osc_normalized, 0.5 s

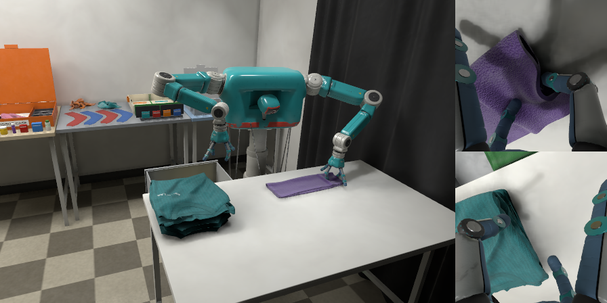R 365 -274 997, 0 1 -100, 79 61 1, 69, tips 0 -41 123, 92 0 112, 0 41 123, -97 0 108. L 297 341 814, 2 -9 -100, -24 97 -9, 38, tips 0 25 123, 93 0 112, 0 -27 123, -96 0 108. Base. Camera 1773 -472 1615, -91 15 -39, 15 99 3

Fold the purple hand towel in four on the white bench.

[0.000, 0.000, 0.000, 0.000, 0.000, 0.000, -0.10, 0.000, 0.000, 0.000, 0.000, 0.000, 0.000, 0.000, 0.000, 0.000, 0.000, 0.000, 0.000, 0.000, 0.000, 0.000, 0.000, 0.000, 0.000, 1.00, 0.000, -0.096, -0.035, -0.058, 0.000, 0.048, 0.000, 0.131, -0.055, 0.049, 0.000, 0.042, 0.000, 0.000, 0.000]
